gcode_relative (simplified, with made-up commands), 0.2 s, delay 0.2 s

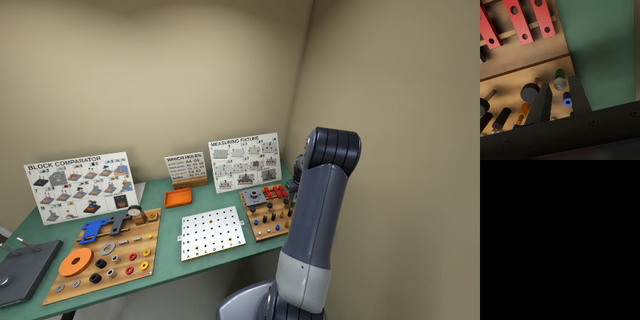R 457 -267 60, 0 0 -100, 1 -100 0, 27. Base. Camera 25 130 706, 76 -20 -61, -25 -97 0

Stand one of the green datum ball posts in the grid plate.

G91 G1 X-0.4 Y-0.1 Z-10.7
